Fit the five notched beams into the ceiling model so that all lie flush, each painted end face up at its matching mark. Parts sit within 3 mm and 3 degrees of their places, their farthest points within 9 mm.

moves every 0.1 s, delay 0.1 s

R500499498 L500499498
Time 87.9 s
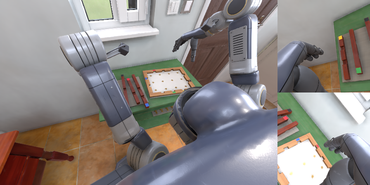C552 R559570368500600500442500581096t515488623i521606624m504606625r487607622l472604602e602575304 L460578323500600500558500419096t515512623i521394624m504394625r487393622l472396602e506580256

B505500495
B517499482
B531498466
R497501504 B541496454
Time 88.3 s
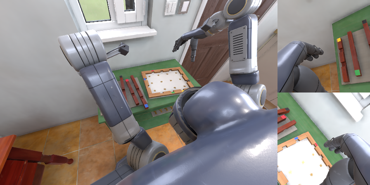C552 R559569369500600500442500581096t515488623i521606624m504606625r487607622l472604602e601575306 L460578323500600500558500419096t515512623i521394624m504394625r487393622l472396602e506580257

B545496451
B541496456
B529498468
B513499484
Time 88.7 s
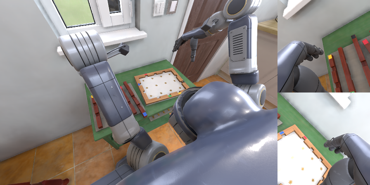C553 R559570368500600499442501581096t515488623i521606624m504606625r487607622l472604602e602575303 L461579323501600499558499419096t515512623i521394624m504394625r487393622l472396602e508580253

hold
hold
hold
L497502503
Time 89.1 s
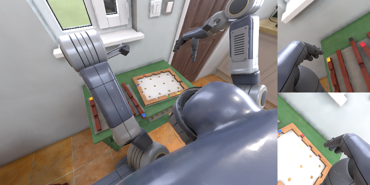C552 R560569368500600500442500581096t515488623i521606624m504606625r487607622l472604602e602575304 L461578322500600500558500419096t515512623i521394624m504394625r487393622l472396602e506580256

hold
hold
hold
hold
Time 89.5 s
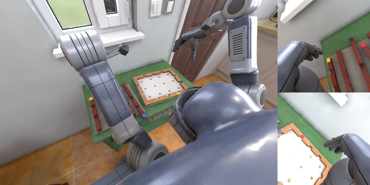C552 R559570368500600499442500581096t515488623i521606624m504606625r487607622l472604602e602575304 L460578323500600500558499419096t515512623i521394624m504394625r487393622l472396602e507580256

hold
hold
hold
Ri501500500m501500500r500484501l500495502
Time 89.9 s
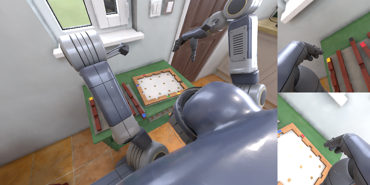C552 R559570368500600500442500581096t515488623i521606624m504606625r487607622l472604602e602575304 L460578323500600500558500419096t515512623i521394624m504394625r487393622l472396602e506580256

Ri502500500r500456492l502471507
Rm502500500r502437465l506442492
Ri502500500r503451448l507441464
Rr503477456l505465455
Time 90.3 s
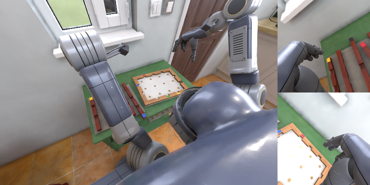C552 R559570368500600500442500581096t515488623i523605624m505606625r488551603l475560605e602575304 L460578323500600500558500419096t515512623i521394624m504394625r487393622l472396602e506580256

Rl501491468
Rr500500495l500500488
Rt500502501i500496501m500498500r500500496l501500494
R498500498t500510501i500486501m500489500 L498499497
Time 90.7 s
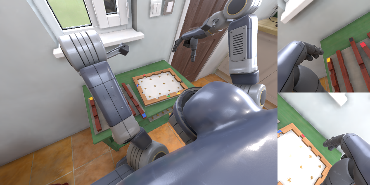C552 R559570368500600500442500581096t515488623i524605624m506606625r490540569l479538564e602575304 L460578323500600500558500419096t515512623i521394624m504394625r487393622l472396602e506580256

R494502497500498500500t500511501i500486501m500488500l500501497 L495499495
R485507493500495500500t500514501i500489500m500488500 L487500490
R474512489500492500500t500512500i500490500m500488500 L478500483
R462518486500488500500t500513500i500489500m500488500 L469499476
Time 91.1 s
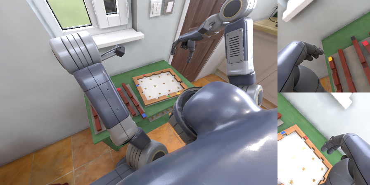C552 R555572367500600499438500578076t515501625i524590626m506593625r490540566l479539560e601577305 L456578320500600500558500419096t515512623i521394624m504394625r487393622l472396602e506580257

R452523483500485500500t500512500i500489500m500488500e490518508 L462499472e493497509
R448525482500484500500t500512500i500489500m500488500e488518508 L460500470e496490510
R448526481500484500500t500510500i500493500m500488500e486518511 L459500469e498481509
R449526481500484500500t500508500i500494500m500495500e484518512 L459499469e493481514
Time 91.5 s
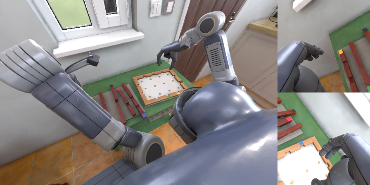C552 R534583360500600500422501563046t515516625i524576626m506578625r490540566l479539560e597584309 L440578308501600500558500418096t515512623i521394624m504394625r487393622l472396602e504579260

R448525481500484501500t500502500i500496500m500495500e482517514 L460499470e485485519
R448525481500484501500t500503500e480516515 L465500473e482488519
R448526481500484500500t500502499i500497499m500497499r500500499l500500499e478515516 L471500478e486484515
R448526481501484500500t500501500i500499500m500499500e476513516 L480499485e494482508
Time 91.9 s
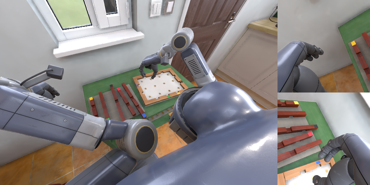C552 R511594352500600499409501542035t515521625i524571626m506571625r490540566l479539560e589591315 L424578297501600500558500419096t515512623i521394624m504394625r487393622l472396602e499571268

R448526481501484501500t500501500e474512517 L490499491e500485502
R449526481500484501500i500501500e472511517 L497499495
R449526481500484501500r500500501l500500501e470509517
R448525482500484501500
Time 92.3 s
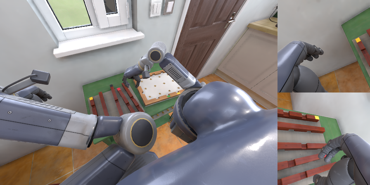C552 R488606345500600500402500518034t515522624i524570625m506571625r490540565l478539559e578596323 L420578294500600500558500419096t515512623i521394624m504394625r487393622l472396602e497565270

R448526482500484500500
R448526481500484500500
R448526481501484501500
R448526482501484501500e460502513
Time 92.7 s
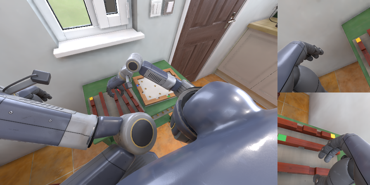C552 R466618337501600499400501493034t515523624i524571625m506571625r490540566l478539560e562599330 L420578294500600500558500419096t515512623i521394624m504394625r487393622l472396602e498565269

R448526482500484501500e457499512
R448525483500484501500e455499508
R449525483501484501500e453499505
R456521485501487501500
